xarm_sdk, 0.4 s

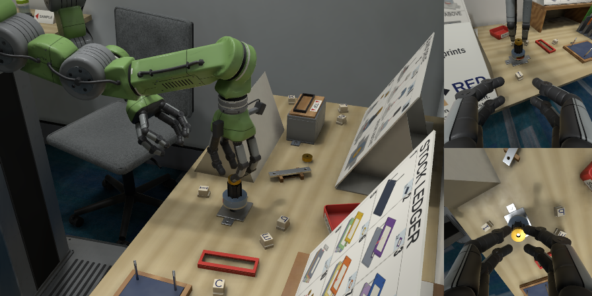R 639 -166 110, -1 0 -100, 87 -50 -1, 19, tips 18 -18 146, 18 17 146, -18 18 146, -18 -18 146. L 462 -76 105, 73 -37 -58, -46 -89 0, 46, tips 18 31 147, 18 -31 147, -18 -31 147, -18 31 147. Base. Camera 900 -1093 741, -25 82 -51, 96 28 -3
right.set_servo_cartesian([639.3, -166.5, 109.7, -179.7, 0.2, 60.3])
right.set_gripper_position(129)
right.move_thumb(18.4, -18.0, 146.4)
right.move_index(18.4, 17.2, 146.1)
right.move_middle(-18.4, 17.5, 146.1)
right.move_ring(-18.4, -17.5, 146.1)
left.set_servo_cartesian([462.2, -75.6, 104.8, -179.9, -54.7, -27.3])
left.set_gripper_position(309)
left.move_thumb(18.4, 31.1, 146.6)
left.move_index(18.4, -30.8, 146.5)
left.move_middle(-18.4, -30.8, 146.5)
left.move_ring(-18.4, 30.8, 146.5)
base.move(0.0, 0.0, 0.0)

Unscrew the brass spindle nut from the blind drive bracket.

right.set_servo_cartesian([639.1, -166.5, 91.9, -179.7, 0.2, 60.2])
right.set_gripper_position(137)
right.move_thumb(18.4, -18.4, 146.5)
right.move_index(18.4, 17.9, 146.1)
right.move_middle(-18.4, 18.3, 146.3)
right.move_ring(-18.4, -18.3, 146.3)
left.set_servo_cartesian([462.3, -75.7, 104.8, -179.9, -54.7, -27.3])
left.set_gripper_position(311)
left.move_thumb(18.4, 30.5, 146.7)
left.move_index(18.4, -30.5, 146.6)
left.move_middle(-18.4, -30.5, 146.6)
left.move_ring(-18.4, 30.5, 146.6)
